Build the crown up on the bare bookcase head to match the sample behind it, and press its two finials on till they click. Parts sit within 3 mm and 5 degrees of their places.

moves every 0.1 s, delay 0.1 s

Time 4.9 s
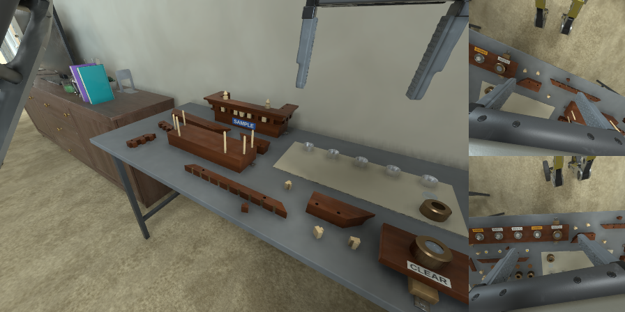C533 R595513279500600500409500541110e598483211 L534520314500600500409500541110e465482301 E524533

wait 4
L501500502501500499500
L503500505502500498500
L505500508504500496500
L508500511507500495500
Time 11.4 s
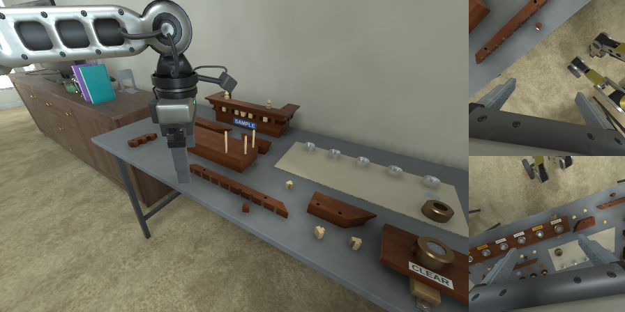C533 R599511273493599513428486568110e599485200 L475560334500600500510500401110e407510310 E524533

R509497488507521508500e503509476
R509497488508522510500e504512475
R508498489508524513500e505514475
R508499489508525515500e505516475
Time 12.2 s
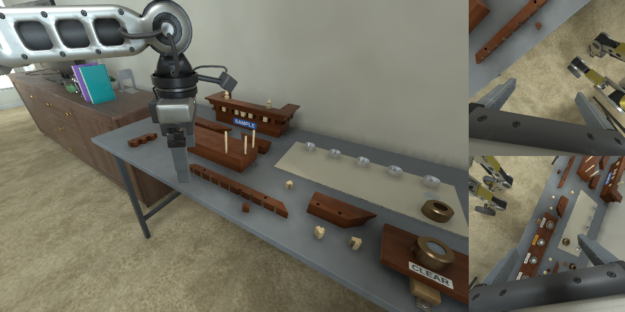C533 R605509264473584547506453588110e604500178 L475560334500600500510500401110e407510310 E524533

R500500497505523527500
R497500500504521529500
R493499503503519531500 L500500500
R490498505501516533500e511533495
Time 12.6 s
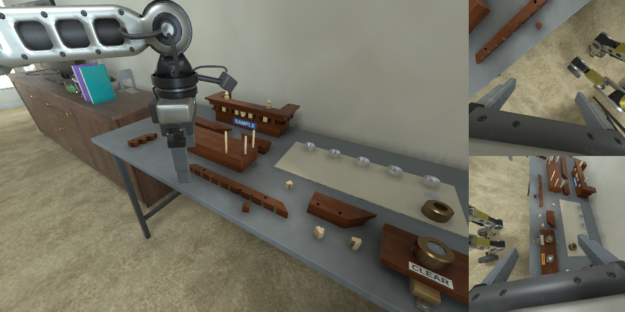C533 R604509264458565564553461575110e607513172 L475559334500600500510500401110e407510310 E524533

R487496507499513534500e512532500
R483494509496510536500e513532505
R478493510493507537500e513530509
R474492510489504538500e512524513
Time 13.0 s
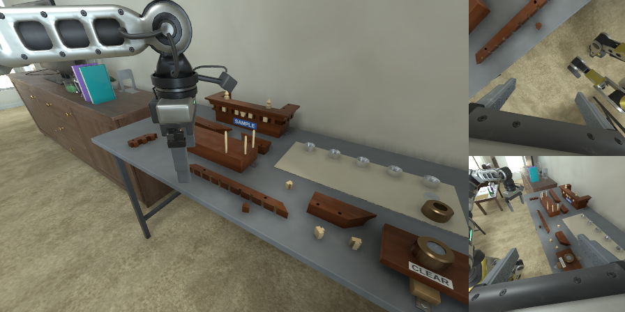C533 R596507268440540569576501565110e613527174 L475560334500600500510500401110e407510310 E524533

R471491508484500537500e512520517
R470492505480497536500e512517519
R471495504476495534500
R472504506472493529500
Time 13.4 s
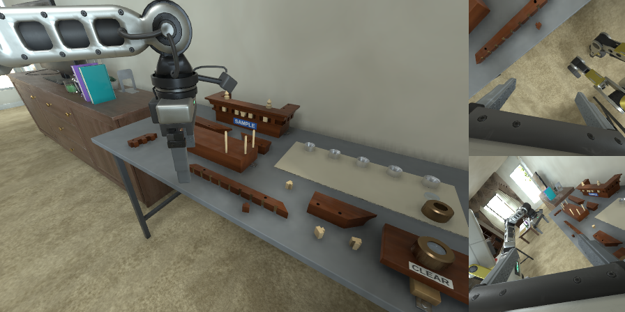C533 R583503271421521558558558558110e618534181 L475559334500600500510500401110e407510310 E524533

R475519510474492517500e510513527 Le500500500
R481532514480493502500e508506525 Le500500500
R485537515486494492500e506502524
R488540515489495488500e505499523 Le500498499
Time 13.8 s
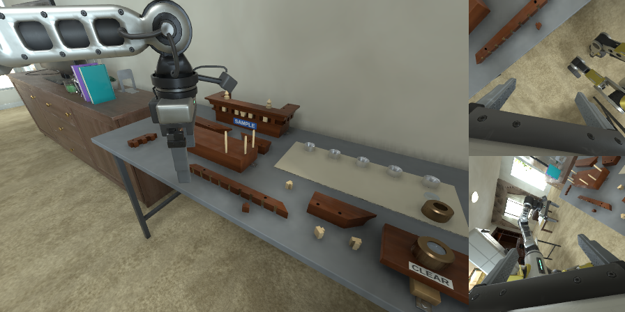C533 R574516276414529542547579541110e622539193 L475560334500600500510500401110e407510310 E524533

R489540514489496486500e504496521
R490537512489496484500e503493522 Le500497499
R492536510490496484500e502490521 Le500502500
R494534508490497483500e501488519
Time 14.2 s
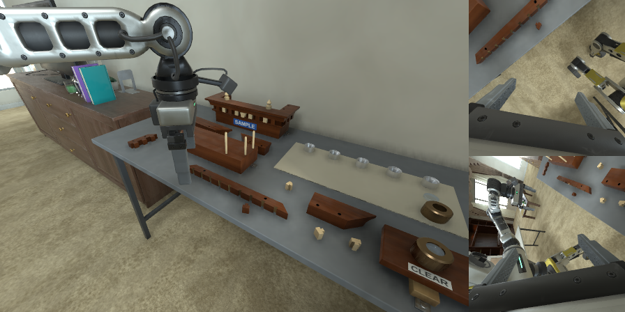C533 R570532282421554529561572532110e623536202 L475560334500600500510500401110e407509310 E524533

R497532507490498482500e500485520
R500530505491498482500e499484518
R504528504492499482500e499486514
R507525502492499482500e498484513
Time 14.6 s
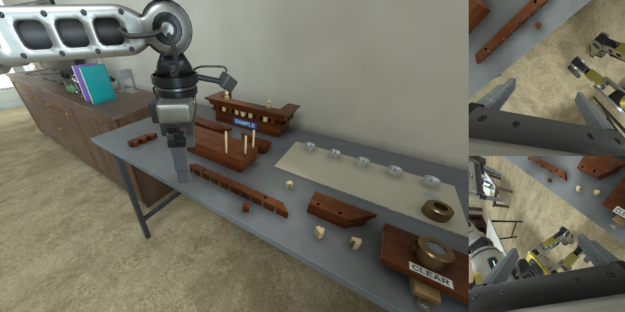C533 R570546284439577518578557525110e623529210 L475559334500600500510500401110e407509310 E524533

R509522501493500482500e497482511
R512519501494501482500e496482509
R514517500494501483500e496483508
R515514499494501484500e495482507
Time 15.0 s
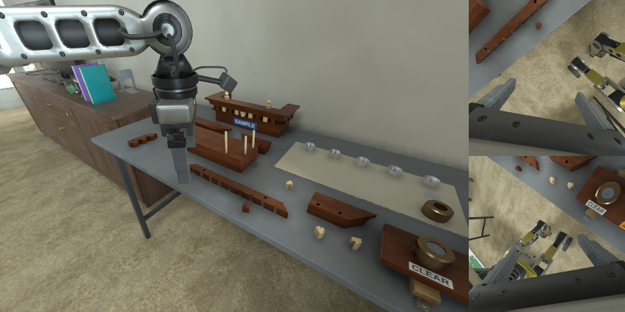C533 R575555285462592509591536519110e621521214 L475560334500600500510500401110e407509310 E524533

R516511499495502485500e495483505
R516508499496502486500e495485505
R515506498497502487500e496488503
R515504498497502488500e496488502
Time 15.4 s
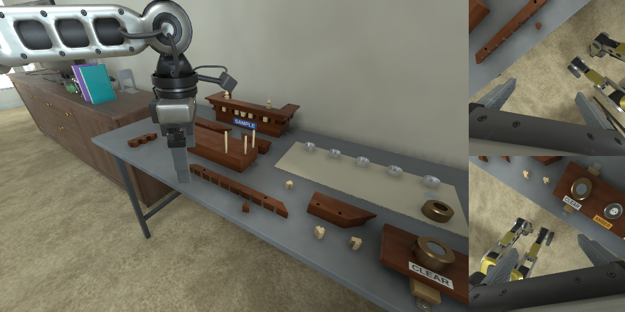C533 R582559284483598504597517515110e619515216 L475560334500600500510500401110e407509310 E524533

R514503498498502490500e496489501
R512502498498502491500e496491501
R510501498498502493500e497493501
R508500499499501495500e497493500
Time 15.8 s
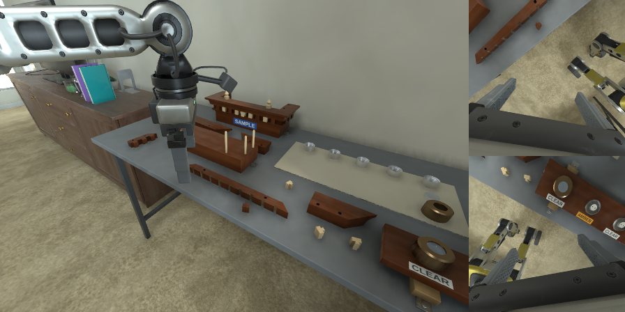C533 R587559283496600501599504511110e618511216 L475560334500600500510500401110e407509310 E524533

R506500499499501496500
R503501499
R501500500500500499500
hold
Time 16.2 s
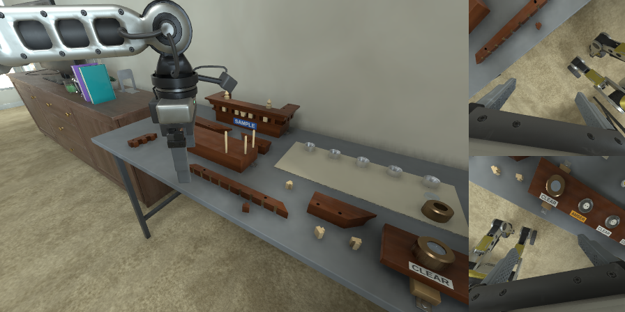C533 R589560283500600500599500510110e617509216 L475560334500600500510500401110e407509310 E524533

hold
B500500499
B500500495
B499500488
B499500481
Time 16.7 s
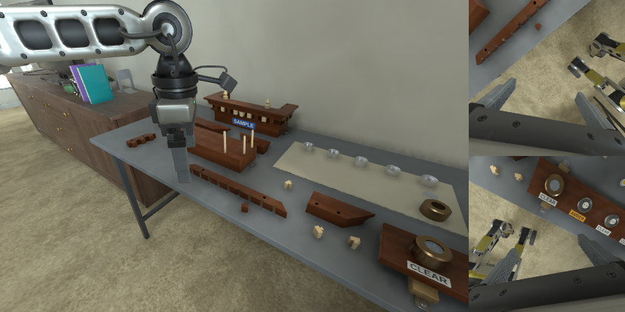C533 R589559283500600500599500511110e617509216 L475560334500600500510500401110e407509310 E524533

B499500474
L501500500 B499500468
B499500462
R501500499 B498500456
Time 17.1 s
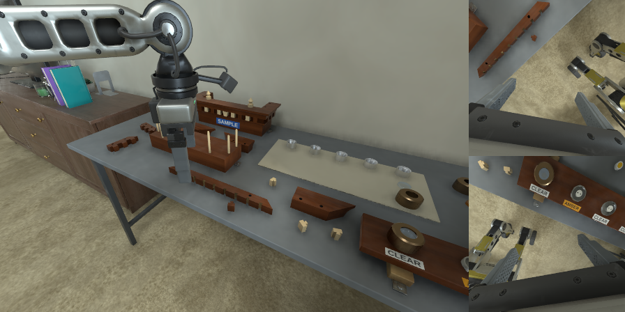C533 R589559283500600500599500510110e617509216 L475560334500600500510500401110e407509310 E524533

B498500451
B498500446
B497500440
B497500435
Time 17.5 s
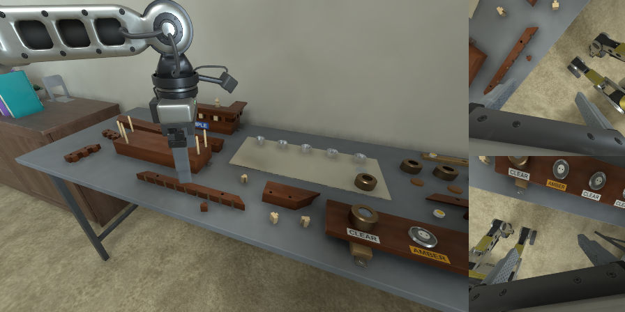C533 R589559282500600500599500510110e617510216 L475560334500600500510500401110e407509310 E524533

R500500499 B497500432
L501500500 B497501429
B497501425
B497500422
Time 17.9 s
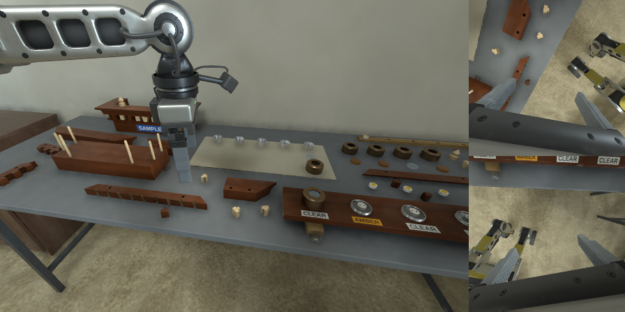C533 R589560282500600500599500510110e617510216 L475560334500600500510500401110e407509310 E524533

B497500420
B497500419
B497500418
B497500417
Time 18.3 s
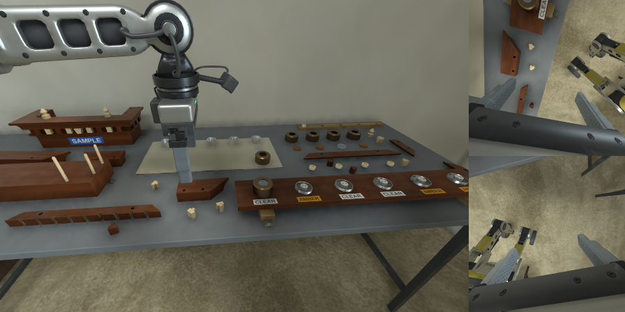C533 R589560282500600500599500510110e617510216 L475560334500600500510500401110e407509310 E524533

B496500417
L500500500 B496500418
B497501419
B497501420
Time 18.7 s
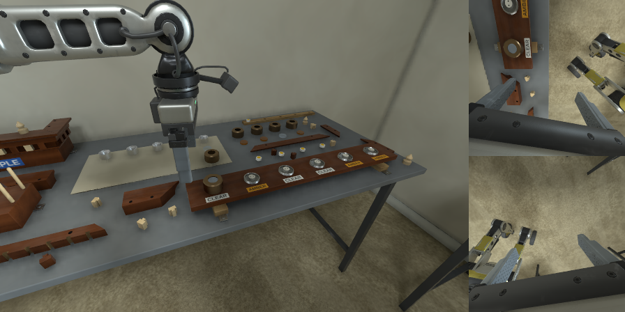C533 R589560282500600500599500510110e617510216 L475559334500600500510500401110e407509311 E524533

B497500422
B497500425
B497500429
B497500433
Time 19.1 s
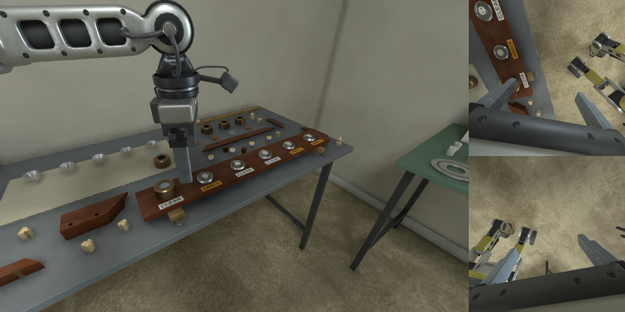C533 R589560282500600500599500510110e617510216 L475560334500600500510500401110e407509310 E524533

B497500436
B498500440
L499500500 B498500446
B498500451
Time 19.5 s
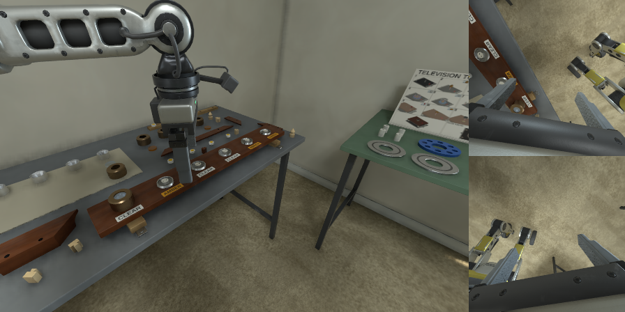C533 R589560282500600500599500510110e617510216 L475560334500600500510500401110e407509310 E524533

B498500457
B498500462
B499500468
R499500501 B499500475
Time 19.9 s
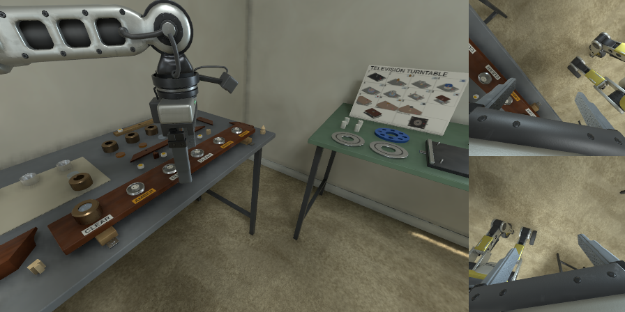C533 R589560282500600500599500510110e617510216 L475560334500600500510500401110e407509310 E524533

B499500482
L499500500 B499500488
hold
L499500500
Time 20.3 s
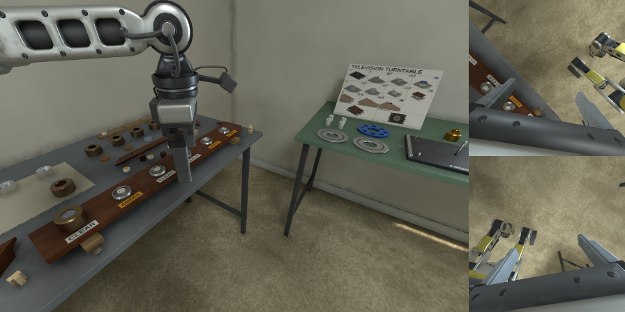C533 R589560283500600500599500511110e617509216 L475560334500600500510500401110e407509310 E524533

hold
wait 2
B501500501
B506500507
B515500515
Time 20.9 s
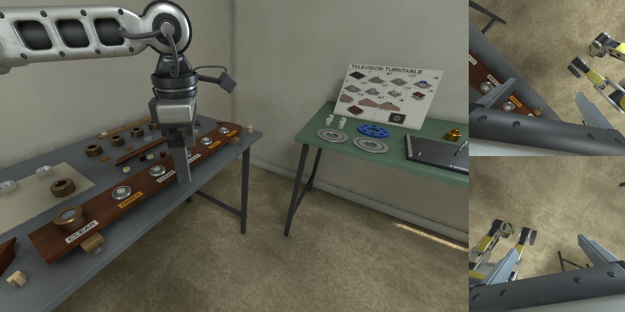C533 R589560283500600500599500510110e618509218 L475559334500600500510500401110e406509310 E524533

B524501524
R500501502 B532501532
L499501501 B539501540
R500500501 B546502548
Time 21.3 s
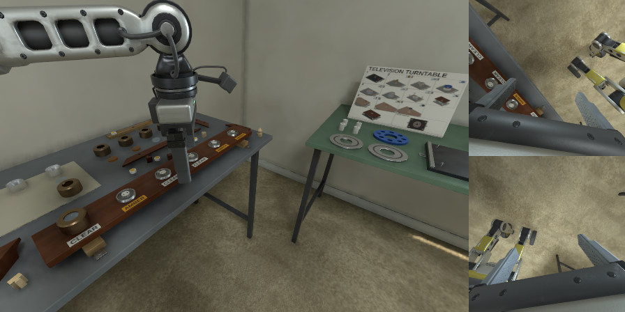C533 R589560283500600500599500511110e618509221 L475559334500600500510500401110e406509311 E524533

B552503554
B557503559
L499500500 B561503564
R500500501 B565504568
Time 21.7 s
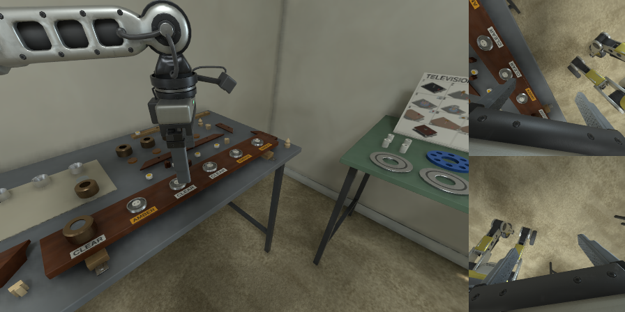C533 R589560283500600500599500511110e619509223 L474560334500600500510500401110e405510311 E524533

R499500501 B567505570
B569505571
B569504571
B568504570
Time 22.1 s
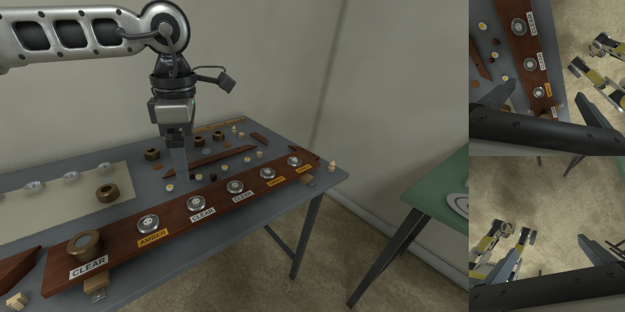C533 R589559283500600500599500511110e619509224 L474559333500600500510500401110e405510311 E524533

B565504568
B562504565
B558504561
B554503556
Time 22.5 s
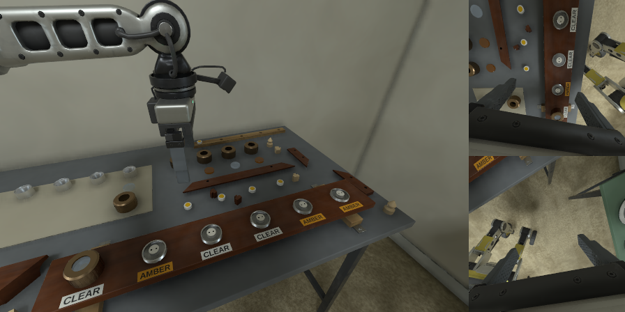C533 R589560283500600500599500511110e618509222 L474560333500600500510500401110e405510311 E524533

B548502550
B541502543
B534501535
L500500499 B526501527
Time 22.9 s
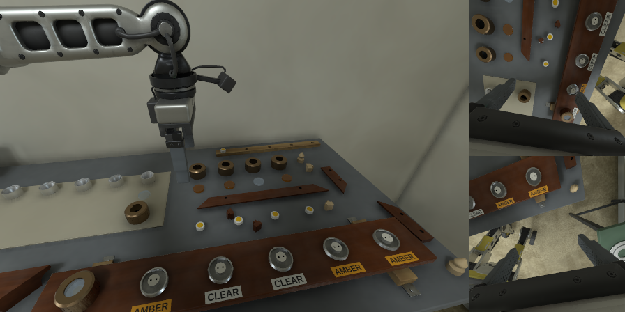C533 R589560283500600500599500511110e618509220 L474560333500600500510500401110e406510310 E524533

R501500499 B517500519
L501499499 B509500510
R500499498
hold
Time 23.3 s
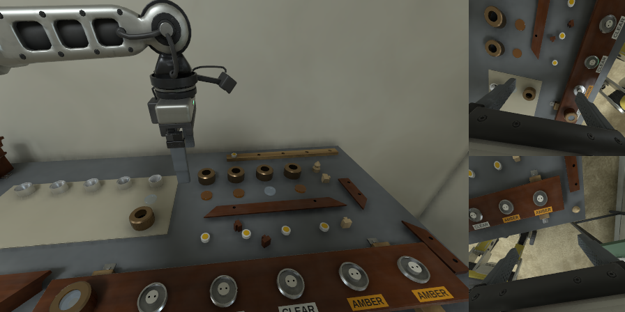C533 R589560283500600500599500511110e617509216 L475559333500600500510500401110e407509310 E524533

R500500499
hold
hold
hold
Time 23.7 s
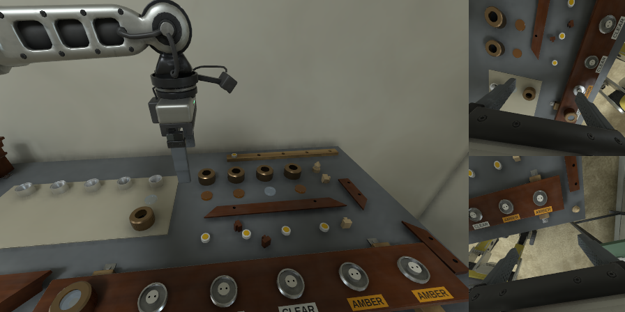C533 R589560283500600500599500511110e617510216 L475559333500600500510500401110e407509310 E524533

R502503504 L505502501
R505508509500500500460 L511505503500500500460
R510514516500499500460 L520509507500500500460
R514520522500499500460 L528513510500500500460
